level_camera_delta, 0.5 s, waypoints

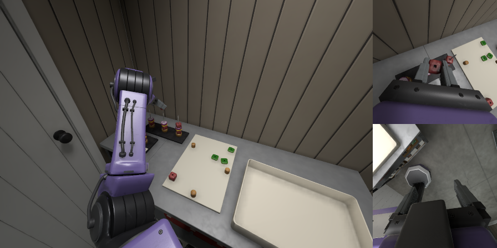R 497 263 -231, 0 100 0, 58 0 -82, 94. L -139 401 730, 60 72 35, 51 0 -86, 31. Base. Head 55 36. Camera 620, 0 59 81, 100 0 0

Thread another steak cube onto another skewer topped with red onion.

R500500499 L495544515501498500497 B500500500 E500500
